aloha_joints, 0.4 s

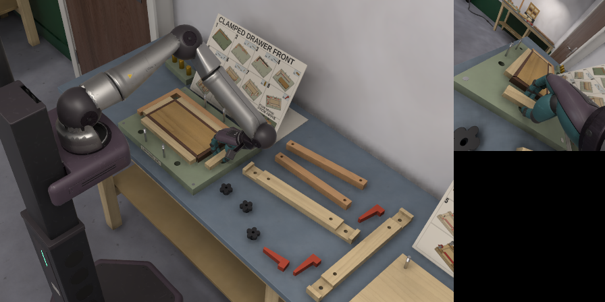R joints 3 80 -46 82 -102 -99 10, 446 -120 50, -5 22 -97, -6 97 22, 22, tips 15 28 124, 23 65 125, 7 64 126, -10 43 56, -22 42 51. Torso joints 830. Base. Camera -437 -1155 1440, 46 53 -71, 75 -66 0
[0.060, 1.398, -0.806, 1.437, -1.787, -1.720, 0.175, 0.23, 0.015, 0.028, 0.124, 0.023, 0.065, 0.125, 0.007, 0.064, 0.126, -0.010, 0.043, 0.056, -0.022, 0.042, 0.051, 0.830, 0.000, 0.000, 0.000]

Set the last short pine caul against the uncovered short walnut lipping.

[0.240, 1.381, -0.606, 1.361, -1.894, -1.777, 0.175, 0.31, 0.015, 0.024, 0.124, 0.023, 0.069, 0.125, 0.007, 0.068, 0.126, -0.011, 0.042, 0.056, -0.022, 0.042, 0.051, 0.829, 0.000, 0.000, 0.000]
